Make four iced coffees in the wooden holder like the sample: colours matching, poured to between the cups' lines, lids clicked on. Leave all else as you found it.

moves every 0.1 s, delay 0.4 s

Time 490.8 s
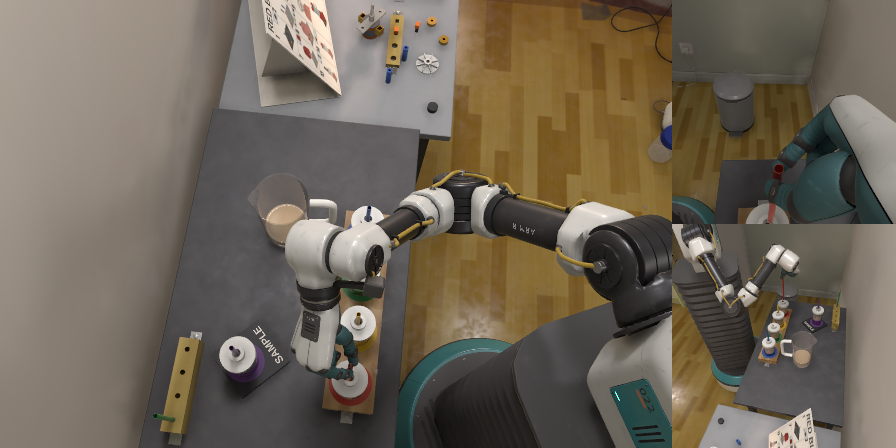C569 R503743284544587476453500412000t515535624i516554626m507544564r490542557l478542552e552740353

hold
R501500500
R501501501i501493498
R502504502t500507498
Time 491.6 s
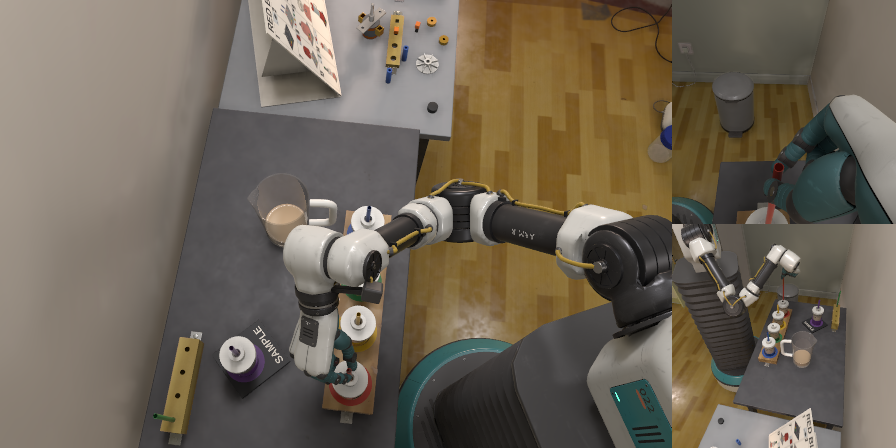C569 R502744283544587476453500412000t516535624i516554626m507544565r490542558l479541553e552742350

Rm500501499r499501499
R501499499
Rm500500499
hold
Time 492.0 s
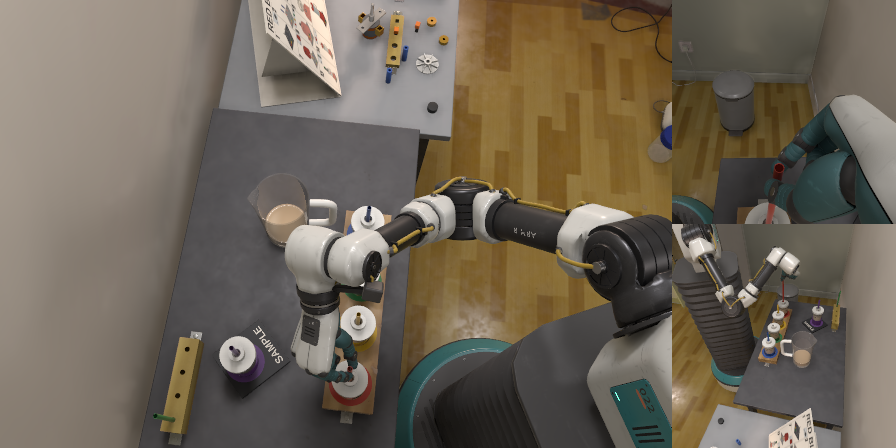C569 R503747284544587476453500412000t515535624i516554626m507544565r490542558l479541552e553743351

R501499499
R501501499
R501504499
R501509500
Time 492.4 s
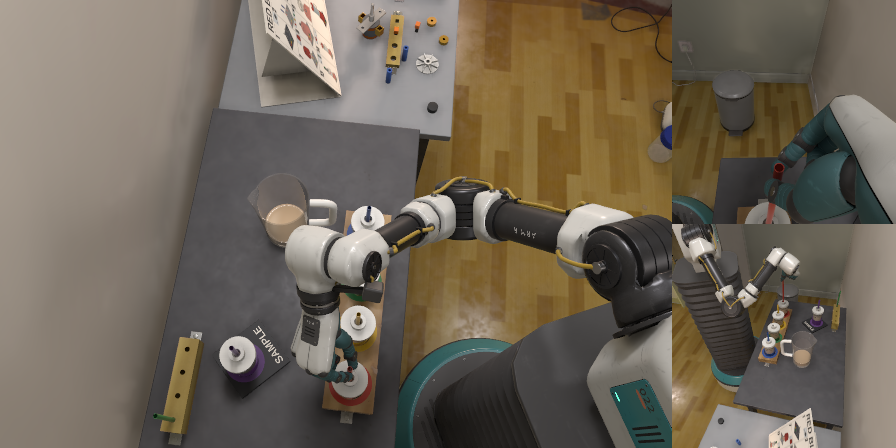C569 R503747284544587476453500412000t515535624i516554626m507545564r490543557l478542552e554743352

R502514501
R503520503
R504526503
R502533502
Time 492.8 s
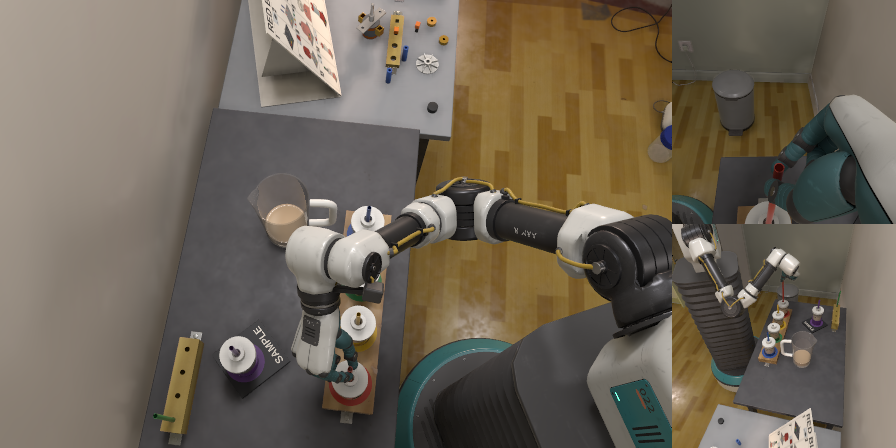C569 R503748284544587476453500412000t515535624i516554626m507545563r489543557l478542552e554743351

R501538500
R501539499
R501534498
R501524499
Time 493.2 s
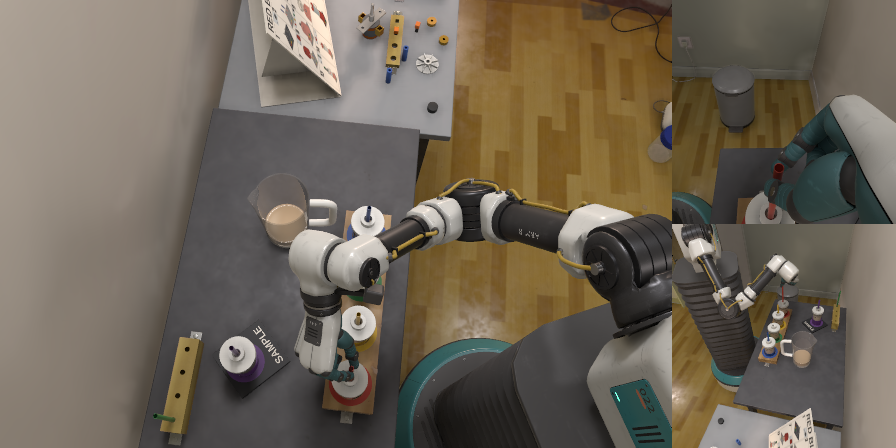C569 R504757285544587476453500412000t515535624i516554626m507545563r489543557l478542552e558745352

R501513499t501504499i501496499
R501505500t499500500i500499500
Rt500498500i500502500
R500499499t500496500i499504500
